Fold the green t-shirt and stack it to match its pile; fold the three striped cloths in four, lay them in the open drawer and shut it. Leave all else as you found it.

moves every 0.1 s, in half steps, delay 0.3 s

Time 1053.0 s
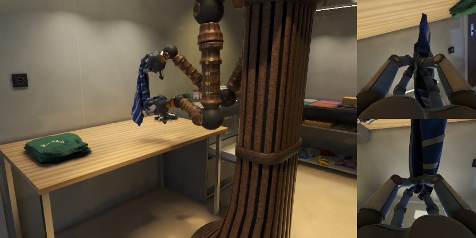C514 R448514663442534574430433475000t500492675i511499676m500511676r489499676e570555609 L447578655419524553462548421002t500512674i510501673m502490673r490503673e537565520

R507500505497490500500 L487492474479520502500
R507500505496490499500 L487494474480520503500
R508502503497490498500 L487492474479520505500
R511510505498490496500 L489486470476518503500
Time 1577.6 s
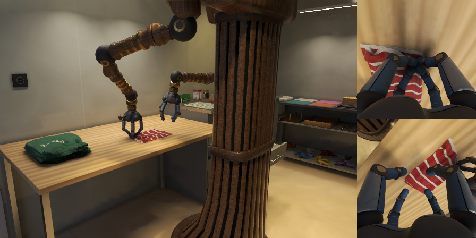C514 R483598671480598499425485564076t500452679i547500679m500548679r452500679e583531726 L421629671501600499401501486007t500515673i511501671m499488671r489500671e406496590

R468510480497528493500t500499500i501500500m500501500r499500500 L502494501481496479500r526500480
R467514481499524494500t500499500 L503494502486498482500m502527479
R465518480498520496500i502500501 L503498500489498487500
R462518478498518496500i501500501 L501498498490498490500
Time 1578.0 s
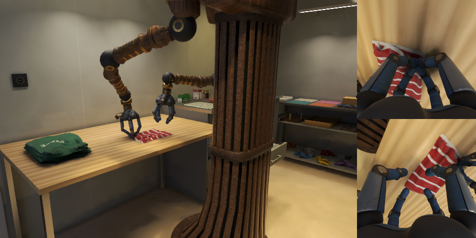C514 R475601666488599500441493580070t500455679i545500678m500545678r456500679e572537719 L421629671518597485403516483006t500514673i511501671m498489671r490500671e411502596

R461518479501518496500r499500500 L501498498490498490500m502528479
R461518482501518496500e453504476 L500500500490498490500
R463518483500516497500e455502478 L502500501490498490500
R463518483500516497500e457504474 L500498500490498493500t500480486i473499480
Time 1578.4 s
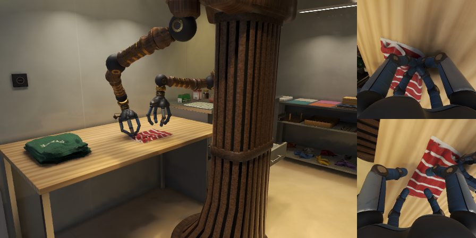C514 R466605662493600499457498590072t500454679i546500679m500546678r455500679e561541712 L422628671531591474406526478006t500514673i511501671m498489671r490500671e416507602

R464518482500518497500e456504472 L501498498490498493500
R462518481500518497500e458502470 L503498500490498490500
R462520481500518497500e459502471 L504498498491498491500
R466528486500518500500e465504473 L505498496493498495500i473499479
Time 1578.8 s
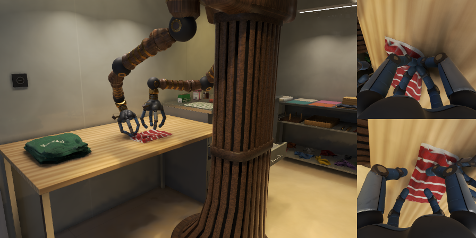C514 R457609658498600500470499595072t500454679i546500679m500546678r454500679e551543706 L421628671539587468409531475006t500514673i511501671m498489671r490500671e423511609

R468534490500516503500
R470538491500516503500
R471536492502516501500
R485522494500510503500
